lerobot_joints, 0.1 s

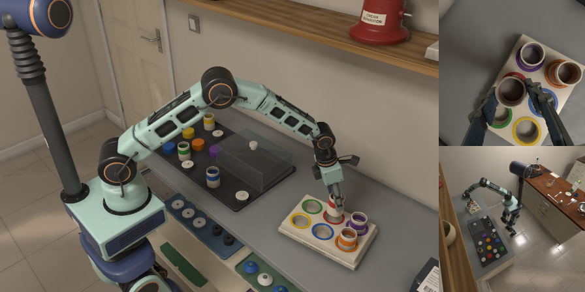R joints 32 51 -4 77 5 36 -2, 585 -389 928, 22 -16 -96, -59 -81 0, 53. Torso joints 411. Base. Camera -310 -869 1865, 52 62 -59, 75 -66 -5
{"j1.pos": 32.3, "j2.pos": 51.3, "j3.pos": -4.1, "j4.pos": 76.6, "j5.pos": 4.7, "j6.pos": 36.0, "j7.pos": -1.9, "grip.pos": 38, "t1.pos": 411.4, "forward.pos": 0.0, "left.pos": 0.0, "turn_left.pos": 0.0}

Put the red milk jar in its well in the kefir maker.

{"j1.pos": 32.4, "j2.pos": 52.8, "j3.pos": -4.0, "j4.pos": 76.6, "j5.pos": 4.8, "j6.pos": 34.5, "j7.pos": -2.0, "grip.pos": 31, "t1.pos": 411.5, "forward.pos": 0.0, "left.pos": -0.1, "turn_left.pos": 0.0}
